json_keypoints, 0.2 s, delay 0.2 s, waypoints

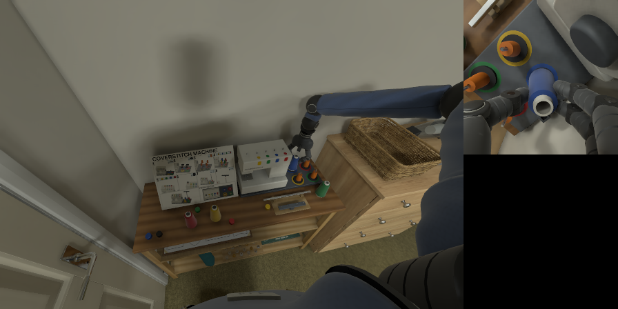R 749 -554 117, 1 0 -100, 72 69 1, 31, tips 0 -27 177, 15 27 178, -15 27 178. Base. Camera 136 -27 879, 68 -15 -71, -22 -98 0
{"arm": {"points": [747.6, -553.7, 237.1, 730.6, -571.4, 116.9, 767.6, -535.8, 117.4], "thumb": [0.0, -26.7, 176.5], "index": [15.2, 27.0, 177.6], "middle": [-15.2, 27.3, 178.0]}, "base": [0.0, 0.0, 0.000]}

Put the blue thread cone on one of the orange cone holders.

{"arm": {"points": [749.3, -553.8, 237.4, 734.7, -568.1, 117.2, 765.4, -538.6, 117.5], "thumb": [0.0, -23.6, 175.5], "index": [15.2, 25.0, 176.6], "middle": [-15.2, 24.3, 177.0]}, "base": [0.1, 0.0, 0.000]}
